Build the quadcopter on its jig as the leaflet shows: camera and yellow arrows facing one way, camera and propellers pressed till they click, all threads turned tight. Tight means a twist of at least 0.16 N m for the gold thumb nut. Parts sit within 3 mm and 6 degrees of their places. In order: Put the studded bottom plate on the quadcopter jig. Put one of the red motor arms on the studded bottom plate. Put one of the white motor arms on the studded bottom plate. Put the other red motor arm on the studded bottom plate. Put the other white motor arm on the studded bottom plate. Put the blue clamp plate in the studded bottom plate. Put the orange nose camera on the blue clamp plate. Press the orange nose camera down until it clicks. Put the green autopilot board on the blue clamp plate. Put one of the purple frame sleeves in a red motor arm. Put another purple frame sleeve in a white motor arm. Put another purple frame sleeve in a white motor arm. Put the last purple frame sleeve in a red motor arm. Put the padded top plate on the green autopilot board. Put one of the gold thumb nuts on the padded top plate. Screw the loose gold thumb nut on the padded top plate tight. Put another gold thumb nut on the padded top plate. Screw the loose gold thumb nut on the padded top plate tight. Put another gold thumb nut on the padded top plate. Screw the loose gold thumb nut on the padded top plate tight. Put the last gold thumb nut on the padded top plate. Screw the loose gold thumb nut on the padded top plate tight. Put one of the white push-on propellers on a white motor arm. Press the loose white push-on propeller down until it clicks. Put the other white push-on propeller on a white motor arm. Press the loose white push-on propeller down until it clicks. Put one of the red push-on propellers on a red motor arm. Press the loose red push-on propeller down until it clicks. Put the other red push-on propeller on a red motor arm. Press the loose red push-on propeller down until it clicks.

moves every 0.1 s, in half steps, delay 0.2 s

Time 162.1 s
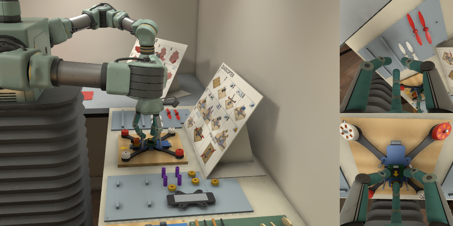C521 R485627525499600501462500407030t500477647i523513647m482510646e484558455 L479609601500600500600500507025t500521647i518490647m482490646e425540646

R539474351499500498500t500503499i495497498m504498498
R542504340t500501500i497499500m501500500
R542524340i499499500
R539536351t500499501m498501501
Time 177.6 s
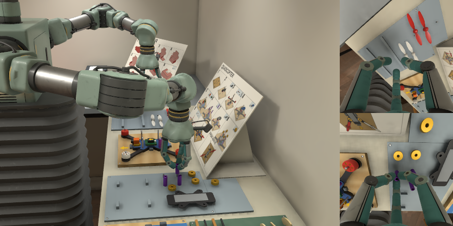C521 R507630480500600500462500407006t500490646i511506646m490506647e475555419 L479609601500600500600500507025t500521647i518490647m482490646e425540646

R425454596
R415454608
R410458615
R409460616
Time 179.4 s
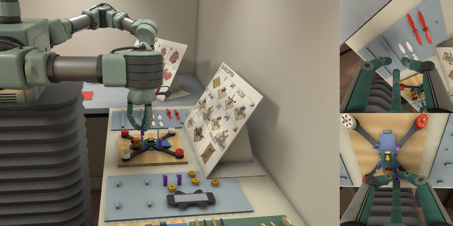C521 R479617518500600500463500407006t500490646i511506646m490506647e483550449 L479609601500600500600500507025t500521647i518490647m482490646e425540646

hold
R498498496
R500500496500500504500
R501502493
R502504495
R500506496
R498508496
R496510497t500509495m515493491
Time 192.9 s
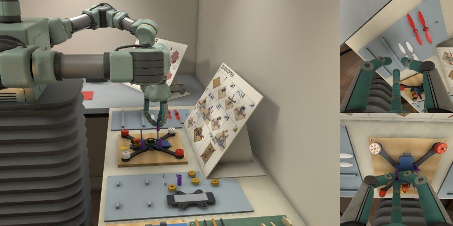C521 R491620535501600500463501407006t500489646i511506646m491506646e484551465 L479609601500600500600500507025t500521647i518490647m482490646e425540646

R499540498
R497530499t500507496i489495494m510495494
R497518499t500502499i496498498m504498498
R496508497t500499500i501500500m499500500
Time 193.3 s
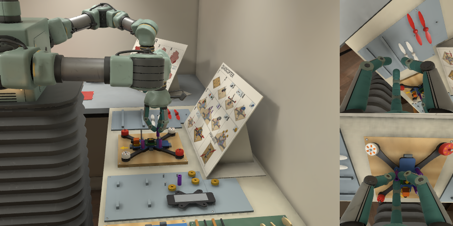C521 R491626535501600500463500407006t500489646i511506646m491506646e484555465 L479609601500600500600500507025t500521647i518490647m482490646e425540646

Rt500498500i502501500m498501500
Rt500497500i503502500m497502500
Rt500496500i503502500m497502500
Rm497502500
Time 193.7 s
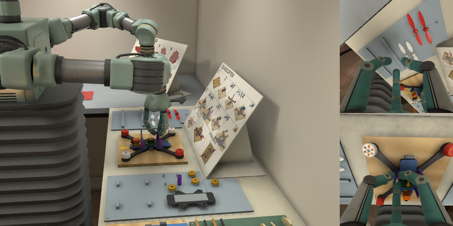C521 R491629535501600500462501407010t500488646i512507647m489507646e484557466 L479609601500600500600500507025t500521647i518490647m482490646e425540646

Rt500497500m497501500
Rt500498500i501501500m498501500
hold
hold
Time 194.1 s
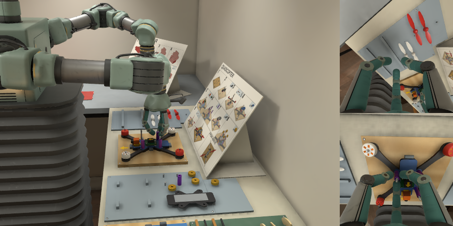C521 R491629535501600500463501407018t500483646i515508647m485509646e484557465 L479609601500600500600500507025t500521647i518490647m482490646e425540646

Rt500499500
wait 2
R501476493t500498500i502501500m498501500
R503456480
R513444445
R522446406e500470413
R533462368
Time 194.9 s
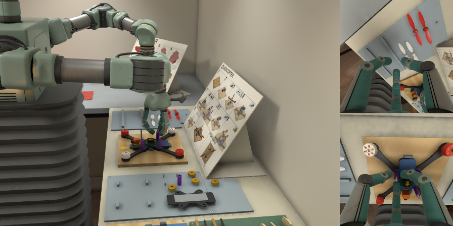C521 R491627534501600500463501407022t500480646i517509647m483510646e484556465 L479609601500600500600500507025t500521647i518490647m482490646e425540646

R538478345
R541494334
R542504331
R542512331
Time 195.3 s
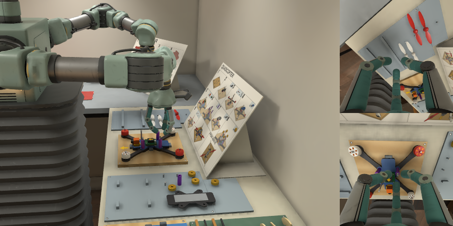C521 R496620518501600501462501407024t500480646i517510647m483510646e483551448 L479609601500600500600500507025t500521647i518490647m482490646e425540646

R541520334498500501500
R538524340
R537528355
R527528383
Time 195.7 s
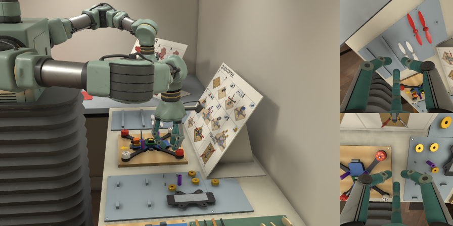C521 R503622492501600501463501407024t500480646i518510647m483510646e477550426 L479609601500600500600500507025t500521647i518490647m482490646e425540646

R520526416
R510518451
hold
hold
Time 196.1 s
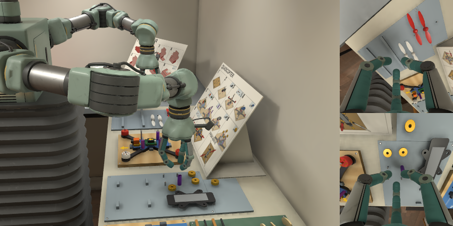C521 R508626471500600500462500407024t500480646i518510647m483510646e471552413 L479609601500600500600500507025t500521647i518490647m482490646e425540646

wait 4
R498496501
hold
hold
R498498501
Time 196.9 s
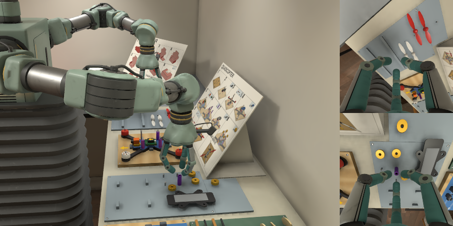C521 R509628469500600500463500407024t500480646i518510647m483510646e470553411 L479609601500600500600500507025t500521647i518490647m482490646e425540646

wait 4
R497510499
R498522501501500502500
R500530500
R499530498
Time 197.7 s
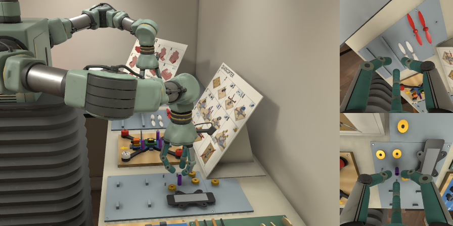C521 R509628469501600500463500407024t500480646i518510647m483510646e470553412 L479609601500600500600500507025t500521647i518490647m482490646e425540646

R499520498
hold
R497502499
Rt500503500i496498500m503498500
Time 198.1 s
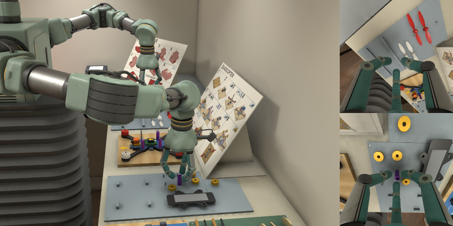C521 R509633469500600500463500407024t500480646i518510647m483510646e471556412 L479609601500600500600500507025t500521647i518490647m482490646e425540646

Rt500504500m504498500
Ri496498500m504498500
Rt500504500i495497500m504498500
Rt500504500m504498500
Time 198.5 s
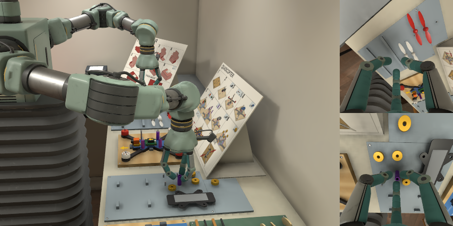C521 R509633469500600500463500407018t500483646i515508647m485509646e471556412 L479609601500600500600500507025t500521647i518490647m482490646e425540646

Rt500504500i495497500m504497500
Rt500504501i495497500m504497500
Rt500504501i499500500m500500499
Rt500502499i495498497m504498498
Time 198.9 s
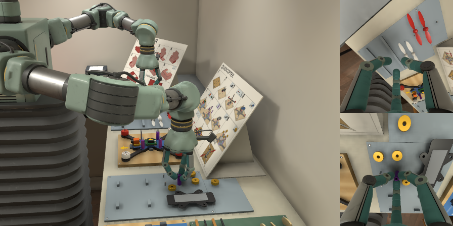C521 R509633469500600500462500407010t500487646i511506647m489507647e471556412 L479609601500600500600500507025t500521647i518490647m482490646e425540646

Rt500505496i490494494m510495495
Rt500509494i485491491m515491492
Rt500510494i486492491m514492491
hold
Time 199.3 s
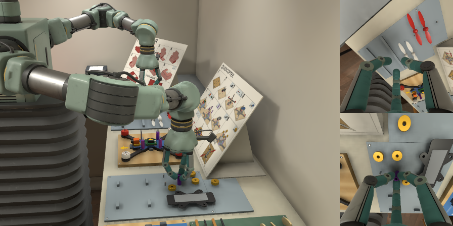C521 R509633469500600500462500407007t500488646i510505647m489506647e471556412 L479609601500600500600500507025t500521647i518490647m482490646e425540646

Rm513492492
Rt500509495
hold
hold
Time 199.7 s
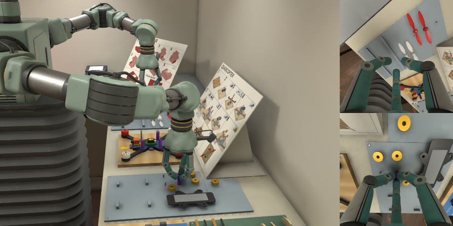C521 R509633469500600500462500407006t500488646i509505646m490506646e471556412 L479609601500600500600500507025t500521647i518490647m482490646e425540646

R498480501
R496464505
R486454521
R476456543
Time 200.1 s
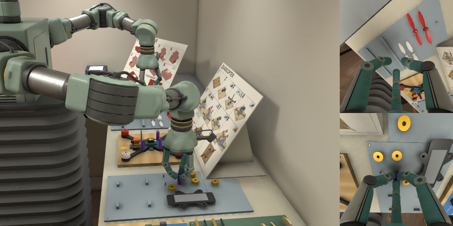C521 R509632469500600500462500407006t500488646i509505646m490506646e471556412 L479609601500600500600500507025t500521647i518490647m482490646e425540646

R458460578
R444460606
R430460630
R425462642t500510495i487494493
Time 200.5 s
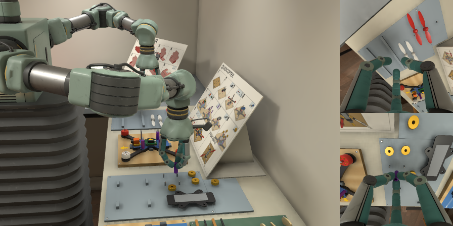C521 R505626476500600500463500407006t500488646i509505646m490506646e472552414 L479609601500600500600500507025t500521647i518490647m482490646e425540646

R420464646
R420468649
R420468649
R419472647
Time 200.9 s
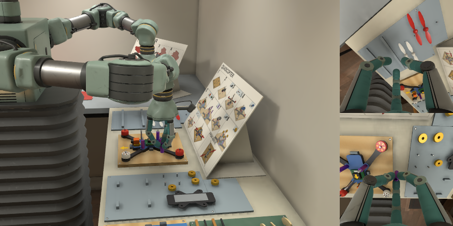C521 R494620498500600500463500407006t500488646i509505646m490506646e478550428 L479609601500600500600500507025t500521647i518490647m482490646e425540646

R424476640
R432482626
R446494598
R461504567
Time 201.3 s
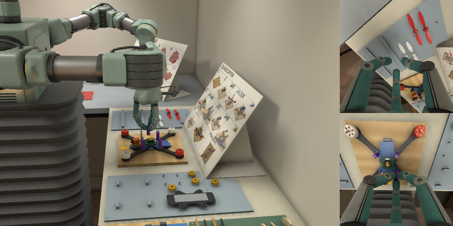C521 R482616521500600500462500407006t500488646i509505646m490506646e483549449 L479609601500600500600500507025t500521647i518490647m482490646e425540646

R478506535
R489504513
hold
hold
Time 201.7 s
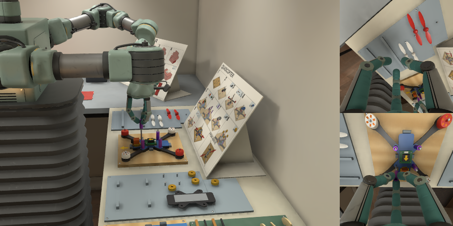C521 R476617532500600500462500407006t500488646i509505646m490506646e484550462 L479609601500600500600500507025t500521647i518490647m482490646e425540646

hold
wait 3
R500498496
hold
hold
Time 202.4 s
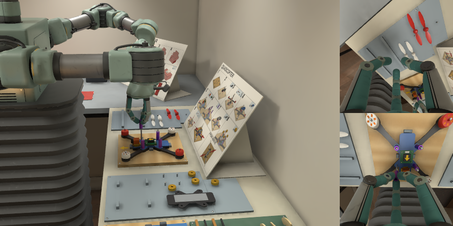C521 R476617533500600500463500407006t500488646i509505646m490506646e484550463 L479609601500600500600500507025t500521647i518490647m482490646e425540646

R498498496
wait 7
R499498498501500497500
hold
R498500496503500496500
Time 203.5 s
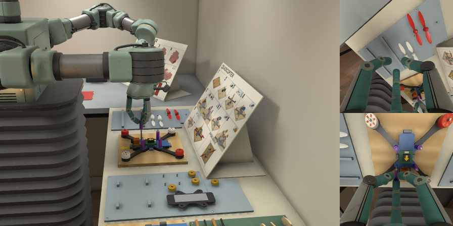C521 R476617532500600500462500407006t500488646i509505646m490506646e484550463 L479609601500600500600500507025t500521647i518490647m482490646e425540646

R498504496
R498506496
R498508496
R499508498
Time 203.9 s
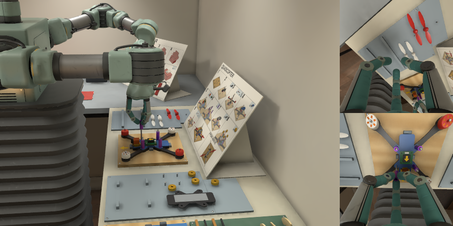C521 R477618532501600501463502407006t500488646i509505646m490506646e484550462 L479609601500600500600500507025t500521647i518490647m482490646e425540646

R499510498i488493493m513493493
R499508498
hold
hold
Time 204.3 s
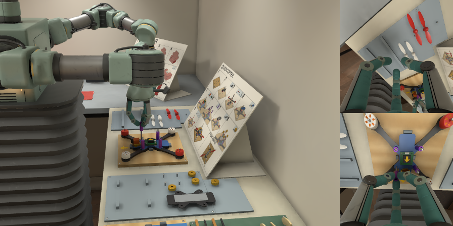C521 R477619532501600501462502407006t500488646i509505646m490506646e484552462 L479609601500600500600500507025t500521647i518490647m482490646e425540646

hold
R498510496
R496522497
R498536496
R499542498e498542501
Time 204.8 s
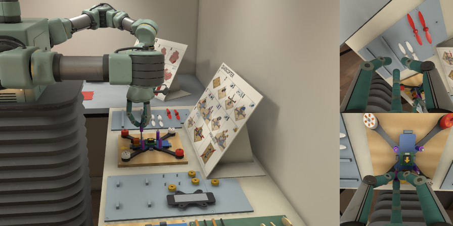C521 R477620532501600501462502407006t500488646i509505646m490506646e484552462 L479609601500600500600500507025t500521647i518490647m482490646e425540646

R499538498e498536501
R497532499t500508496i491495495m510494494
Rt500503499i497498499m503498499
Rt500499500i501500500m499500500
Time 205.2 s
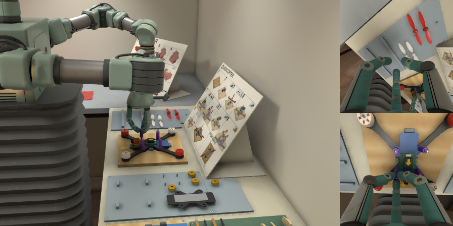C521 R477626532501600501462502407006t500488646i509505646m490506646e484557462 L479609601500600500600500507025t500521647i518490647m482490646e425540646

Rt500498500i502501500m498501500
Rt500497499i502502499m497502499
R498498496t500496500i503502500m497502500
Rt500497500i503502500m497502500
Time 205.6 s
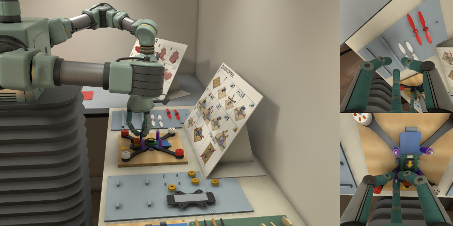C521 R477629532501600501462502407010t500487646i511506647m488507647e484559462 L479609601500600500600500507025t500521647i518490647m482490646e425540646

Ri504502500
Rt500499501
Rt500499501m499501500
Ri501501500
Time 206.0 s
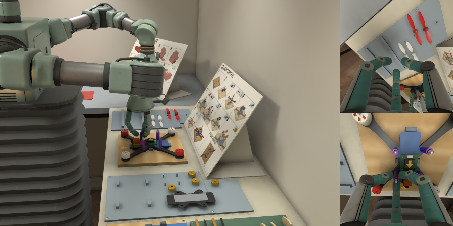C521 R477629532501600501462502407017t500483646i514508647m485509646e484559462 L479609601500600500600500507025t500521647i518490647m482490646e425540646

Rt500499500
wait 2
R499478498
R499458498
R499434498
R496424497
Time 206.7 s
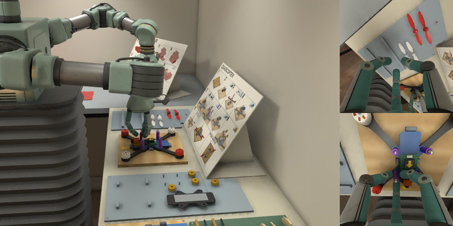C521 R477629532501600501462502407021t500482647i516509647m484509646e484559462 L479609601500600500600500507025t500521647i518490647m482490646e425540646

R496438497
hold
hold
hold
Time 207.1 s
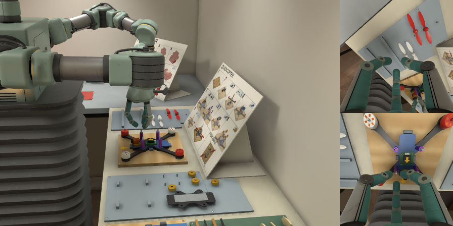C521 R477618532502600501463502407021t500482647i516509647m484509646e484552462 L479609601500600500600500507025t500521647i518490647m482490646e425540646

hold
hold
Rt500497501i503502501m497501501
Rt500482505i516509505m484509505
Rt500460505i535521505m464520505
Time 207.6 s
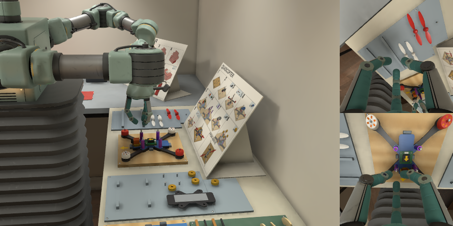C521 R477617532501600501462502407021t500482647i516509647m484509646e484551462 L479609601500600500600500507025t500521647i518490647m482490646e425540646

Rt500448500i547527500m453527500
Rt500455495i540524495m459524495
Rt500473494
hold
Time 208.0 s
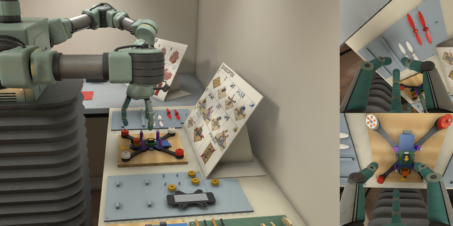C521 R477617532501600501462502407109t500436651i554531652m446531652e484551462 L479609601500600500600500507025t500521647i518490647m482490646e425540646

hold
Rt500499500
Ri501500500
hold
